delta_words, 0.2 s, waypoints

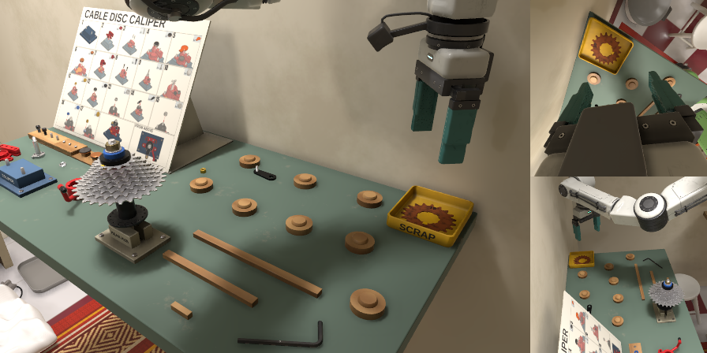R 224 238 533, 0 100 0, 3 0 -100, 94. Base. Camera 395, -1 48 88, 100 2 0

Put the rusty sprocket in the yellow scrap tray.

R left 14 up 21 near 18 tipaway 0 B500500500
